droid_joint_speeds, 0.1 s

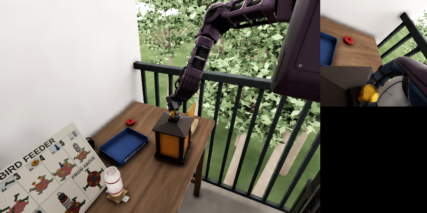R joints 80 29 -135 105 32 -73 142, 452 -160 996, -1 0 -100, 81 -58 0, 24, tips 13 20 104, 20 58 105, 5 57 105, -8 34 55, -18 33 49. Torso joints 921. Base. Camera 127 430 1450, 47 -70 -53, -84 -54 -4

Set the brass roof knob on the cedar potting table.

[-0.26, 0.77, 0.40, 0.08, -1.07, 1.23, -1.92, 0.90, 0.000, 0.000, 0.000, 0.000, 0.000, 0.000, 0.000, 0.000, 0.000, 0.000, 0.000, -0.013, 0.000, 0.000, 0.000, 0.000, 0.000, 0.000, 0.00]
